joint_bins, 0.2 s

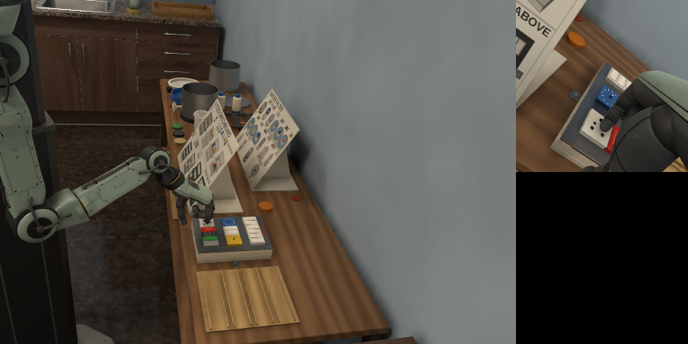R joints -95 -2 111 -17 -74 27, 75 484 71, 0 2 -100, 38 93 2, 33, tips 19 20 149, 19 91 150, 8 52 89, -13 49 79. Torso joints 658. Base. Camera 1085 -116 927, -67 55 -49, 58 81 12

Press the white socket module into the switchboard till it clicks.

128 129 125 127 128 129 74 128 128 128 128 128 128 128 128 128 128 128 128 128 128 128 128
